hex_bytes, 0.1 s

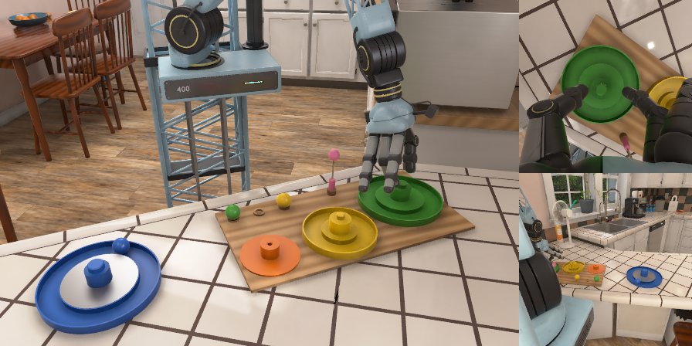R 323 535 885, 23 94 -24, -65 -3 -76, 59, tips 0 -42 176, 30 125 157, 0 40 178, -30 125 157. Camera 1455, -1 51 86, 100 2 0

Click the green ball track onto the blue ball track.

7F67F18108008008009BE800800800800800800800800800800800800
